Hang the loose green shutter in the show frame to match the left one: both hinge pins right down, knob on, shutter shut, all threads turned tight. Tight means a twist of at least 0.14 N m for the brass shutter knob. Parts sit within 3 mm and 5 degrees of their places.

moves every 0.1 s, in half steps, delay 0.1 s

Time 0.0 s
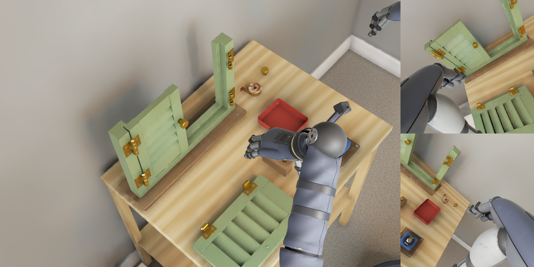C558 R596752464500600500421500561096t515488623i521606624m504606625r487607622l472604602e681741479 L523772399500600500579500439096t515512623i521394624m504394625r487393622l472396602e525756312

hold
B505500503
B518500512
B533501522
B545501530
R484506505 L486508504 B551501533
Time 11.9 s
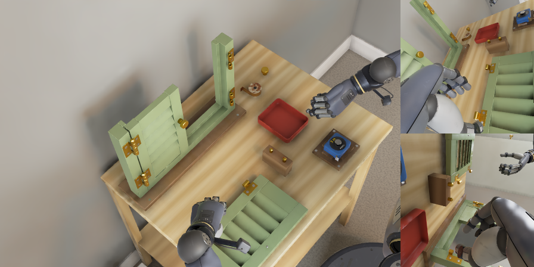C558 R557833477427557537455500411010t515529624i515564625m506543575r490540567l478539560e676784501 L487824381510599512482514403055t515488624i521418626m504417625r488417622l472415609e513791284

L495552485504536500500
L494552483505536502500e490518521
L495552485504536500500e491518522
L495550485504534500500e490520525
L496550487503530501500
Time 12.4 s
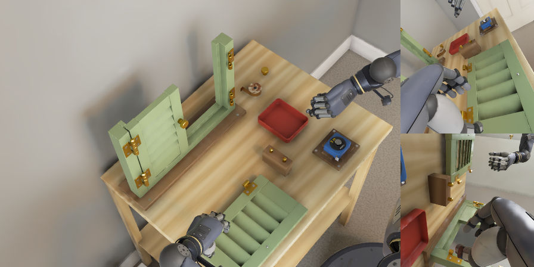C558 R557833477427557537455500411010t515529624i515564625m506543575r490540567l478539560e676784501 L486838376514598513450519415056t515488624i521418626m504417625r488417622l472415609e511797290

L496558488503524501500
L497566490502520499500
L499560494500512500500
L499546498
L500524500
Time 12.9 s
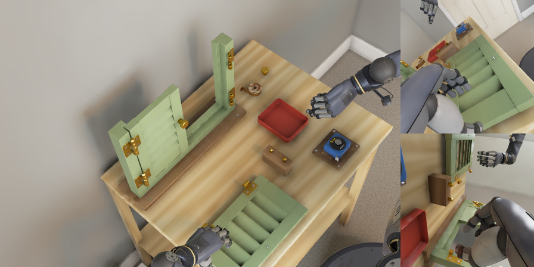C558 R557833477427557537455500411010t515529624i515564625m506543575r490540567l478539560e676784501 L485854374518598512433521428056t515488624i521418626m504417625r488417622l472415609e510804296

hold
L500500500
hold
L500504500
L500522500
L500538500
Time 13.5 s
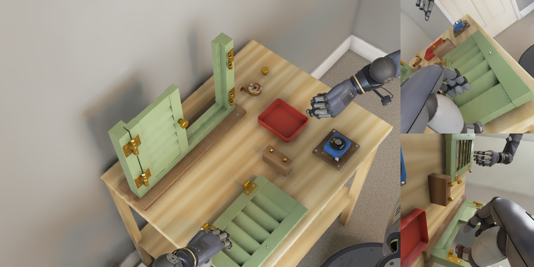C558 R557833477427557537455500411010t515529624i515564625m506543575r490540567l478539560e676784501 L485858374517598512433521428056t515488624i521418626m504417625r488417622l472415609e510805296

L500528500
hold
hold
hold
hold
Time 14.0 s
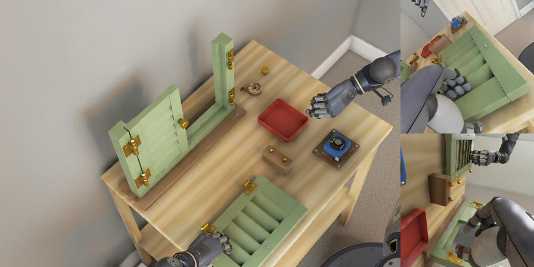C558 R557833477427557537455500411010t515529624i515564625m506543575r490540567l478539560e676784501 L485863374517598512433521428056t515488624i521418626m504417625r488417622l472415609e510808297

L500500500
L500504500e498494501
L500508500
L500508500
L502510499
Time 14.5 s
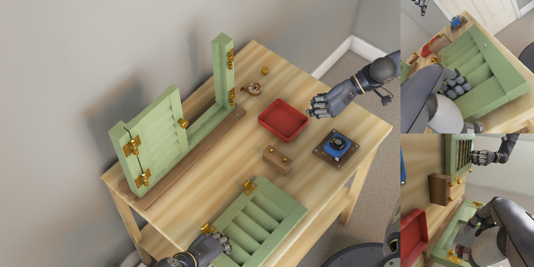C558 R557833477427557537454500411010t515529624i515564625m506544575r490540567l478539560e676784501 L485864374517598512433521428056t515488624i521418626m504417625r488417622l472415609e510807297

L502510499
L502514499i500499500
L500500500
hold
hold
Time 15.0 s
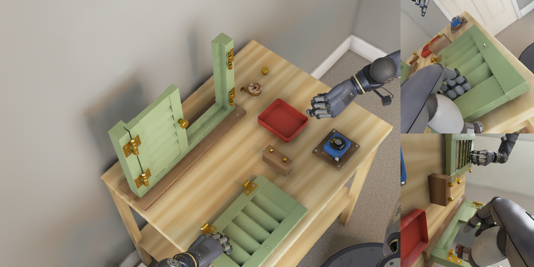C558 R557833477427557537455500411010t515529624i515564625m506543575r490540567l478539560e676784501 L485864374517598513433521428056t515488624i521418626m504417625r488417622l472415609e510807298

hold
hold
hold
L500506500t500499500i500501500m500501500r500505500l500504500
L501510497500502500500t501490500i500505500m500503500
L501512497t502477497i500511499m500506499
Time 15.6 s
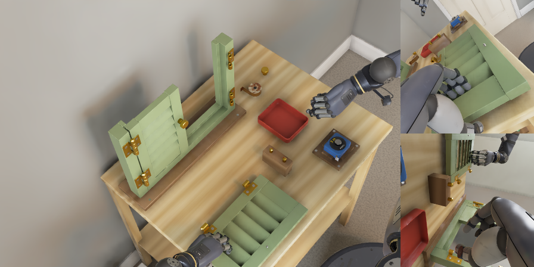C558 R557833477427557537455500411010t515529624i515564625m506544575r490540567l478539560e676784501 L485864374517598513433521429055t515488624i521418625m504418625r488419622l472418609e510807298

Lt503465491i500519497m500510498
Li500517497m500509498r500505500l500505500
Lt499507501i500500501m500501501r500501500l500500501
Lt500499500i500503500l500504500
Lt501483497i500509499m500504500r500503499l500503500
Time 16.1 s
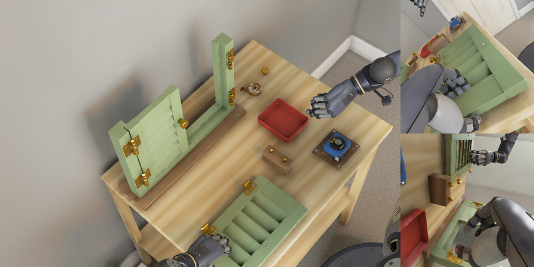C558 R557833477427557537455500411010t515529624i515564625m506543575r490540567l478539560e676784501 L485865373517598513433521429042t515480624i521423625m504422625r487421622l472421609e510808298

Lt503467489i500515497m500507498r500504499
Lt503463487i499518496m500508498
Lt503464487i499520496m500510498l500501500
Ll500501500
hold
L500506500
hold
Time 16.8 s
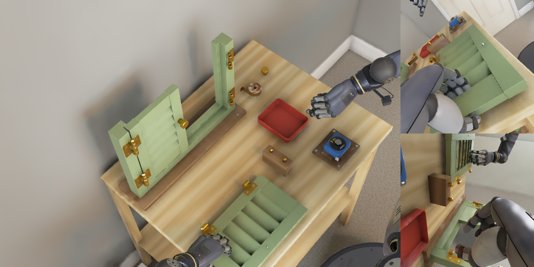C558 R557833477427557537455500411010t515529624i515564625m506543575r490540567l478539560e676784501 L485865373517598512433521429040t515477624i521422625m504422625r487421621l472425609e510808298

L501504502
L504492503496498504500
L505476506491498509500
L507452510485500514500
L511436513480500519500
L513430513479500520500
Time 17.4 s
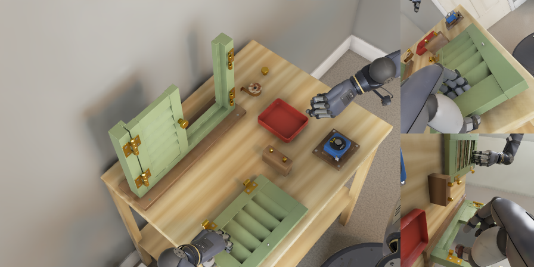C558 R557833477427557537455500411010t515529624i515564625m506543575r490540567l478539560e676784501 L485858374509600504431509428040t515477624i521423625m504422625r487421621l472425609e509804297

L514430515479500520500
L520428521477500521500e484456517
L527426527476500523500e480452528
L532424533476500523500
L534424537477500521500
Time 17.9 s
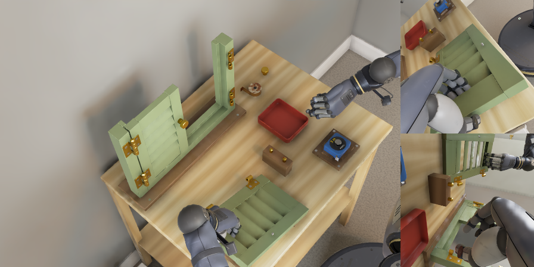C558 R557833477427557537454500411010t515529624i515564625m506543575r490540567l478539560e676784501 L490839379488597481433478429040t515477624i521422625m504422625r487421621l472425609e506793300

L531426536477500521500
L529426535478502522500
L521418534481506521500
L512410534484512517500e491440567
L505406533485514514500e497434562
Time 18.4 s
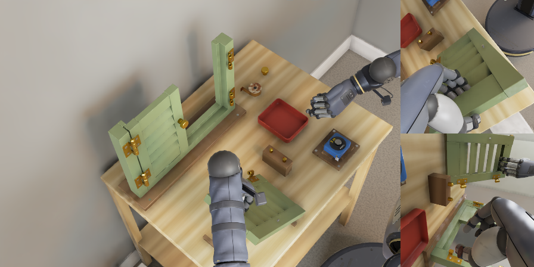C558 R557833477427557537454500411010t515529624i515564625m506543575r490540567l478539560e676784501 L496817388467586462438450439040t516476624i520421626m504421626r487421622l472425609e501781316

L504408534487516513500i500523495m501512497e505420560
L504418540489520514500e514410555
L507430546492524515500e522412554
L508446552494526514500e525428555
L508458556495526512500e526442556
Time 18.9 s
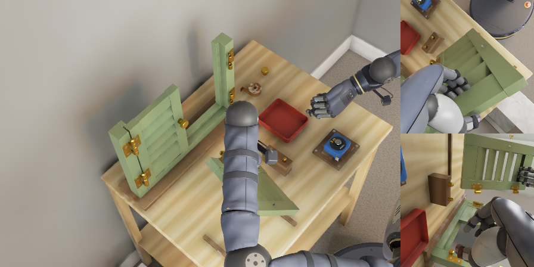C558 R557833477427557537454500411010t515529624i515564625m506543575r490540567l478539560e676784501 L497795399447575460438434458040t516476624i521421626m504421626r487421622l472425609e503759333

L509466558496528511500e528450555
L510468560496530513500e526462556
L511468562496530515500e525474559
L511470562496530515500
L508474561496532515500
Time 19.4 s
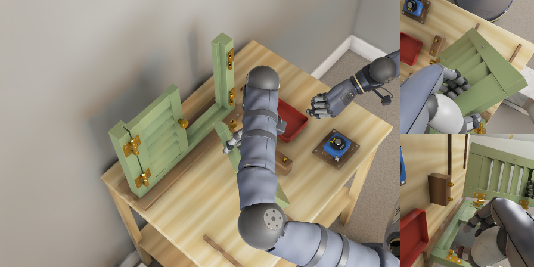C558 R557833477427557537454500411010t515529624i515564625m506543575r490540567l478539560e676784501 L498786416428564473439423479040t516476624i521421626m504421626r487421622l472425609e511746349

L507474559496534515500t501467488m500512496
L507478555498532514500
L507484550500530513500
L504490545503530514500
L504492543504530513500e512492514
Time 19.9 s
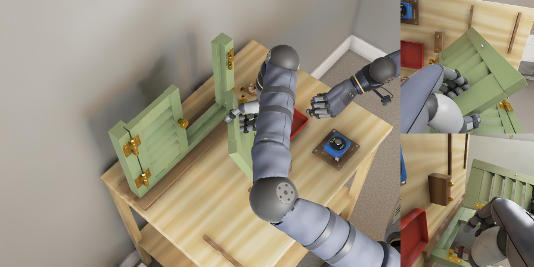C558 R557833477427557537454500411010t515529624i515564625m506543575r490540567l478539560e676784501 L499781433414552496448414499040t516476624i521421626m504421625r487421622l472425609e517744361

L503494541504530513500
L504496540504530513500
L503498541504532513500
L502498544504532513500
L501498542504532513500
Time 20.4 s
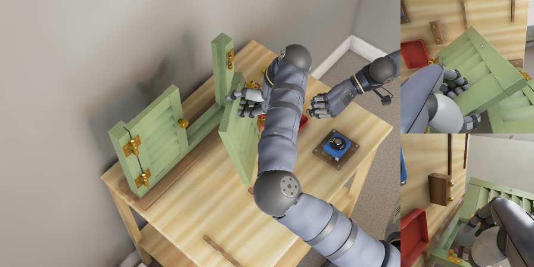C558 R557833477427557537455500411010t515529624i515564625m506543575r490540567l478539560e676784501 L500779446411539523462408509040t516476624i521421626m503421625r487421622l472425609e519743364

L503498541504530513500
L499498538504528512500
L495502538504528512500
L484508544504528512500
L475516548503526510500
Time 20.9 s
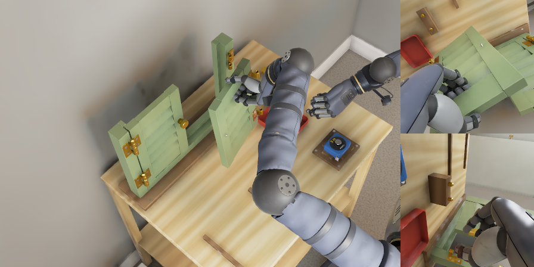C558 R557833477427557537454500411010t515529624i515564625m506543575r490540567l478539560e676784501 L499780459417527549477404514040t516476624i521421626m503421625r487421621l472425609e518745366

L464526549504522507500
L460532545504518504500
L464528536502512504500t500468488
L473520522501508502500
L487510511
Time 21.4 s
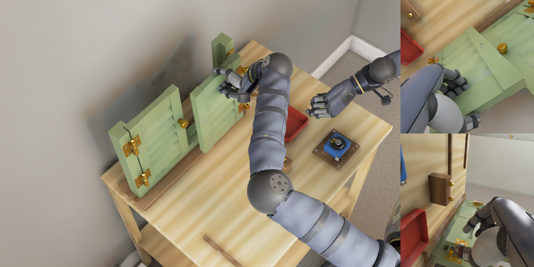C558 R557833477427557537454500411010t515529624i515564625m506543575r490540567l478539560e676784501 L489787471425522563484402515040t516476624i521421626m503421625r487421621l472425609e516754370

hold
hold
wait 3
L501496497
hold
hold
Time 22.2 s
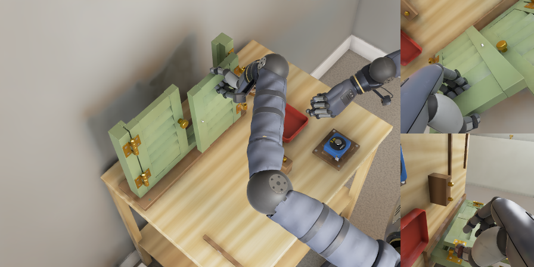C558 R557833477427557537455500411010t515529624i515564625m506543575r490540567l478539560e676784501 L488788472426521563485402515040t515476624i521421626m503421625r487421621l472425609e516755371

L502496499498500501500
hold
hold
L496500506499500503500
L490502512498498505500
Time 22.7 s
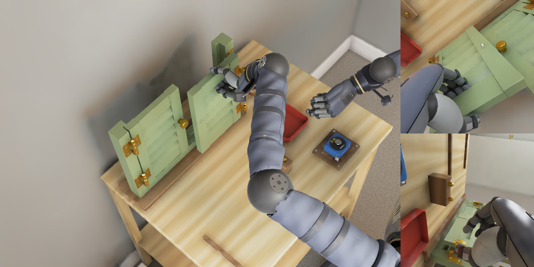C558 R557833477427557537455500411010t515529624i515564625m506543575r490540567l478539560e676784501 L488788472426522563485402516040t515476624i521421626m503421625r487421621l472425609e516755371

L487504518e506518521
L483502520e504524522
L480500519e506520521
L481498516501500502500
L485496514
